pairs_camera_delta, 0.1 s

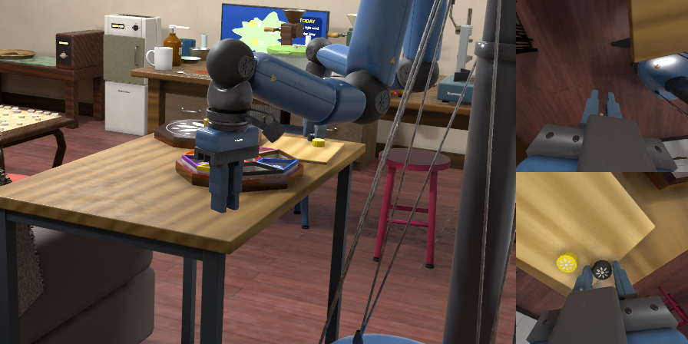R 152 -104 2143, -5 96 26, -57 -25 79, 39. L -53 49 1262, -5 96 26, 72 -15 68, 16. Base. Camera 480, 5 -96 -26

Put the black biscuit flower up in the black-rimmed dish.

R: position x=+0 y=+0 z=+0 rotation rx=+0.0 ry=+0.0 rz=-0.2 grip=-9 | L: position x=+0 y=+0 z=+0 | base forward=+0 left=+0 turn_left=+0.0
